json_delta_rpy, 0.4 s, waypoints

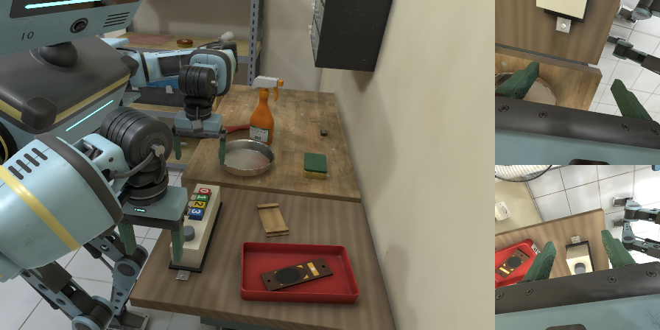R 440 -255 147, -1 0 -100, -100 -8 1, 70. L 387 111 100, 0 0 -100, -100 -9 0, 110. Base. Camera 655 -587 563, -16 82 -55, 97 22 4

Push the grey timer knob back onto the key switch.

{"done": true}
